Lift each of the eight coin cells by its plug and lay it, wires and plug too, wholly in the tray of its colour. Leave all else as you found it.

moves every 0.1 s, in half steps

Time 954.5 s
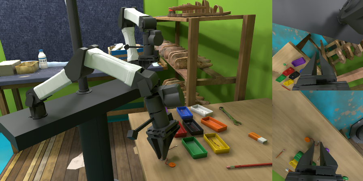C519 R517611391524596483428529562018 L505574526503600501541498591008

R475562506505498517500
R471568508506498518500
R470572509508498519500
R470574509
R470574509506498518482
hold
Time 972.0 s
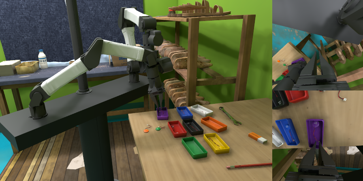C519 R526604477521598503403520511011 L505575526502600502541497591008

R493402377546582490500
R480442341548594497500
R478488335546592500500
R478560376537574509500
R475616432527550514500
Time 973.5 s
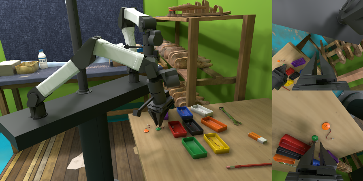C519 R520610445523596517428505569016 L505575526502600502541497591008

hold
R507520511
R509524512504500498500
R509528512
R506534512504502501500
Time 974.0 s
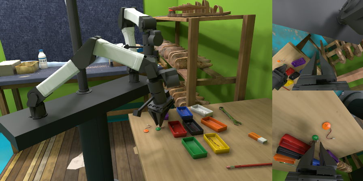C519 R521610445524596517428506569016 L505575526502600502541497591008

R499540512505502504500
R489548511505502509500
R484550510504500511500
R480550509504500514500
hold
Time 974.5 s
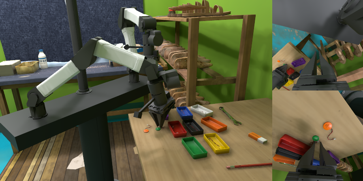C519 R521611445524596517428506570016 L505575526502600502541497591008

hold
hold
hold
hold
hold
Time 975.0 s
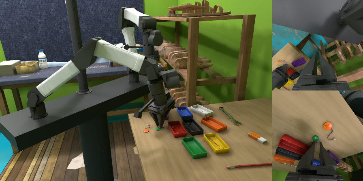C519 R521611445524596517428505570016 L505575526502600502541497591008

R481546508504500511485
hold
hold
R488544503501500508500
hold
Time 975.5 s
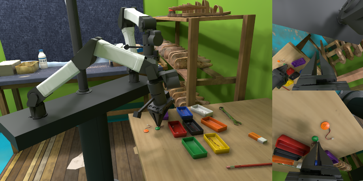C519 R520611446523596519428503570003 L505575526502600502541497591008

hold
hold
hold
R491492493492502501500
R494440482482502494500
R503400474468498482500
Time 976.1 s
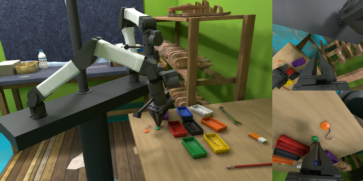C519 R520611446523596518428504570003 L505575526502600502541497591008

R517366462455494472500
R540350440451488462500
R561362416451484456500
R572418383454484461500
R576480361460486471500
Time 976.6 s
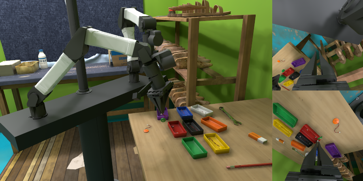C519 R525592438538592498428531562003 L505575526502600502541497591008

R575512340463488476500
R580522331466488476500
R584524339469488475500
R583518359473486476500
R579508384476488476500
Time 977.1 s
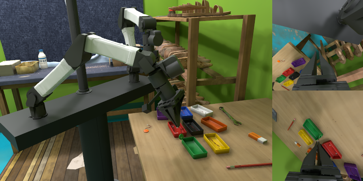C519 R536594410550585484432550553003 L505575526502600502541497591008

R568504408481490479500
R544508435486492486500
R525516459489494494500
R510520477
R507520491496496502500
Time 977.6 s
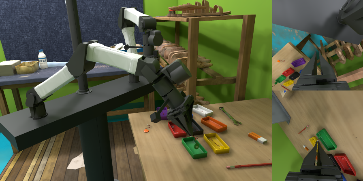C519 R542593397557579479435559547003 L505575526502600502541497591008

hold
hold
hold
hold
R505518497
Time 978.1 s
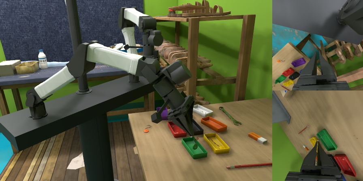C519 R543593397557579478435560546003 L505575526502600502541497591008

hold
hold
hold
hold
hold
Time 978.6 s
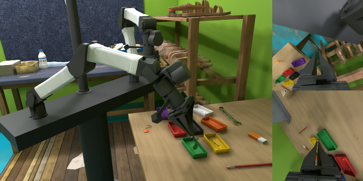C519 R543593397557579478435560546003 L505575526502600502541497591008

R512534497498496499500
R520548498498496496500
R523562500499498494500
R519564505501502496500
R514538518502502494500
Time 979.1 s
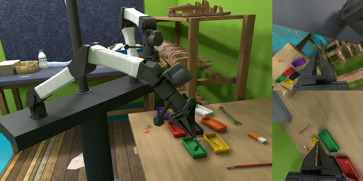C519 R545595397560577478436562545003 L505575526502600502541497591008

R510514533503502492500
R503546548508500503500
R501580557510500513500
R507576549509498512500
R507578533509498512500
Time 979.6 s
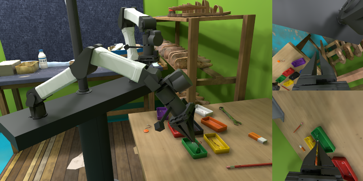C519 R547603403559579481435560547003 L505575526502600502542497591008

R495572519509500515500
R487558510507500513510
R489532507505502509507
R489524507505502507500
R489524507
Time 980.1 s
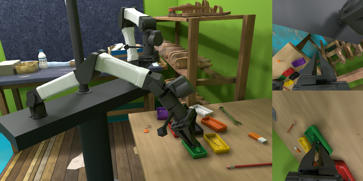C519 R547609405556581482433557547010 L505575526502600502541497591008

hold
hold
hold
hold
hold
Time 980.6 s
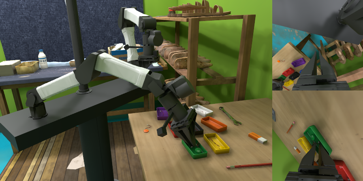C519 R547609405556581482432556547010 L505575526502600502542497591008

hold
hold
hold
hold
hold
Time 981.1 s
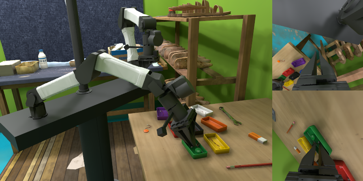C519 R547609405556581482432556547010 L505575526502600502542497591008

hold
R498506503
R500482503504502501500
R513412503507508485500
R511348506510516472500 L498502499499502502510
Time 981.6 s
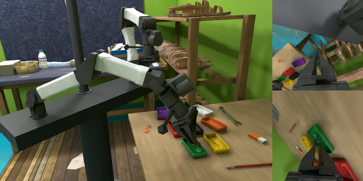C519 R548606405557580482434558548010 L505575526502600502542497591008

R455338521521532486500 L501504473496496499500
R404324534532548502500 L504508440493490499500
R367340543540562514500 L505518397493486499500
R341380550546570526500 L508526358491486498500
R314436557551576538500 L510532329488486499500
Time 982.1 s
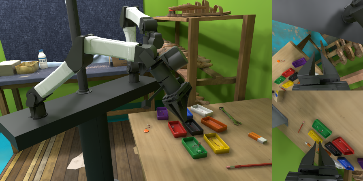C519 R537582408555582482448550569010 L505577518502600503539496592018

R293482566555578546500 L510538317487486497500
R279504570553582549500 L508542313488486499500
R274504573548584548500 L506544311488486499500
R289484567541586542500 L503546319494486501500
R308460560532588533500 L498546328499486502500
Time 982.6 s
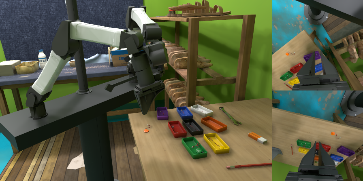C519 R502582419524597490474516595010 L507584486503600500535499594018

R321450555525586527500 L498548335499486502500
R331452553520580526500 L496552341500486503500
R347462545515570527500 L496564357500488503500
R370470535511558524500 L498578376
R403480526508542519500 L497596413503492502500
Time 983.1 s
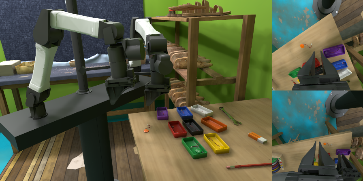C519 R473575427504600495514505599010 L508593455503600495529504595018

R434484519507530513500 L494604449
R459486513 L491590480
R477488510 L489564489
L489538489
hold
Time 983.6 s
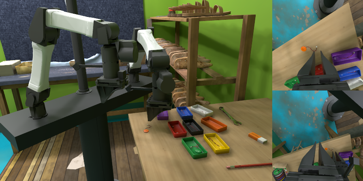C519 R466575429497600497524504597010 L508606448503600497527502596018

hold
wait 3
L491518505
hold
hold
L482530504503514510500
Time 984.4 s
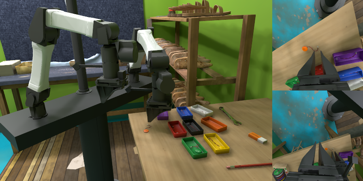C519 R466575429497600497525504597010 L508606448503600496527503596018

L476540501502526514500
L473550502502532517500
L476556504503528515500
L482552504
L486540502501514508500
